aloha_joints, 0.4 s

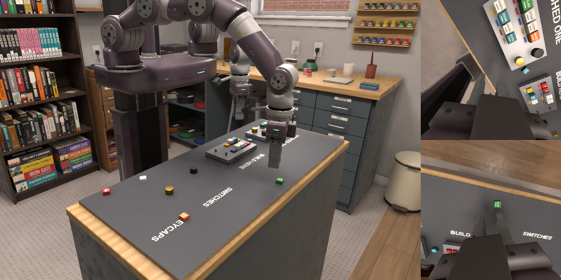R joints -11 62 14 59 0 45 -12, 572 -88 909, 0 0 -100, 39 -92 0, 27. L joints -16 12 49 115 -3 3 71, 293 123 926, 0 0 -100, 79 -62 0, 27. Torso joints 795. Base. Camera 917 -755 1283, -60 69 -40, 75 66 1
[-0.280, 0.216, 0.859, 2.012, -0.056, 0.047, 1.241, 0.29, -0.194, 1.079, 0.237, 1.033, 0.003, 0.790, -0.213, 0.29, 0.795, 0.000, 0.000, 0.000]

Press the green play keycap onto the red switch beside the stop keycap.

[-0.280, 0.216, 0.859, 2.013, -0.055, 0.047, 1.241, 0.29, -0.165, 1.239, 0.144, 0.845, -0.003, 0.899, -0.041, 0.29, 0.795, 0.000, 0.000, 0.000]
